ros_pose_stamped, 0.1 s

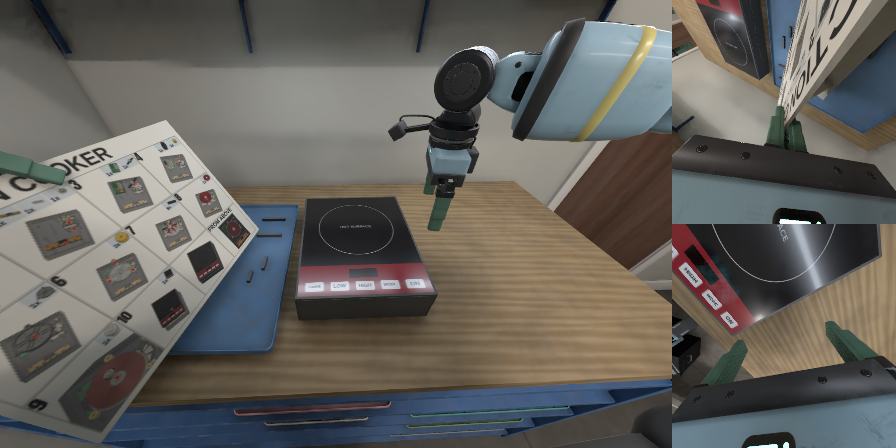R 534 -243 1046, -2 -4 -100, 94 -35 0, 110. L 518 334 1156, 44 -56 -71, 28 83 -48, 3. Base. Camera 204 -11 1303, 75 -10 -65, -13 -99 0
right_pose: {position: {x: 0.5344, y: -0.2428, z: 1.0460}, orientation: {x: 0.822, y: 0.570, z: -0.020, w: 0.012}}
right_gripper: {position: 0.1100}
left_pose: {position: {x: 0.5184, y: 0.3337, z: 1.1563}, orientation: {x: 0.074, y: 0.921, z: -0.282, w: 0.260}}
left_gripper: {position: 0.0028}
base: {forward: 0.0000, left: 0.0000, turn_left: 0.000}

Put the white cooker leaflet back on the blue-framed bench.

right_pose: {position: {x: 0.5341, y: -0.2430, z: 1.0458}, orientation: {x: 0.821, y: 0.570, z: -0.020, w: 0.011}}
left_pose: {position: {x: 0.5173, y: 0.3340, z: 1.1929}, orientation: {x: 0.072, y: 0.917, z: -0.290, w: 0.264}}
left_gripper: {position: 0.0000}
base: {forward: 0.0000, left: -0.0001, turn_left: 0.000}
